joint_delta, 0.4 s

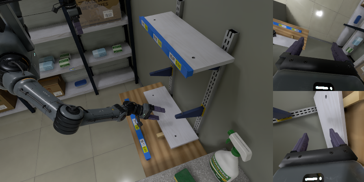R joints 60 61 -102 83 14 -43 11, 647 -505 139, 83 -36 -42, -38 17 -91, 72. L joints 165 7 -132 107 -36 63 -167, 390 33 544, 0 0 -100, 0 100 0, 94. Torso joints 438. Base. Camera 326 -985 954, 25 65 -72, 90 -44 -8

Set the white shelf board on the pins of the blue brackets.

R440426384409768619411500 L500499500499500500500500 B500500500
